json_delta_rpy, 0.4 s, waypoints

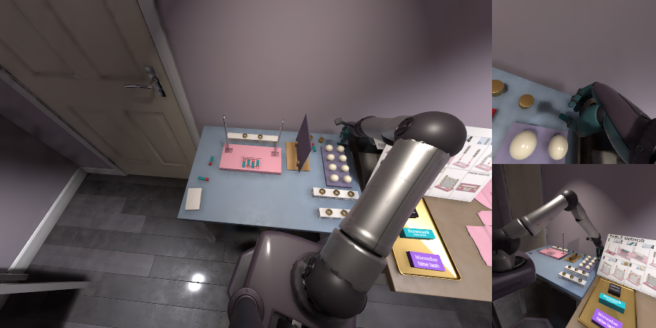R 734 -66 45, 1 1 -100, 100 0 1, 17, tips 16 33 123, 23 65 125, 6 64 124, -10 40 65, -21 39 58. Base. Camera 7 178 746, 49 19 -85, 36 -93 0

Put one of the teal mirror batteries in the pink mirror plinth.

{"arm": {"position": {"x": -0.4, "y": -3.2, "z": -0.9}, "rotation": {"roll": -0.7, "pitch": 0.7, "yaw": 0.0}, "grip": 0.25, "thumb": {"thumb_x": -0.6, "thumb_y": -6.4, "thumb_z": 1.1}, "index": {"index_x": 0.0, "index_y": 1.3, "index_z": 1.3}, "middle": {"middle_x": 0.0, "middle_y": 3.2, "middle_z": 1.3}, "ring": {"ring_x": -0.1, "ring_y": 0.0, "ring_z": 1.6}, "little": {"little_x": 0.3, "little_y": 0.0, "little_z": 1.6}}, "base": {"forward": -0.2, "left": -0.2, "turn_left": 0.0}}
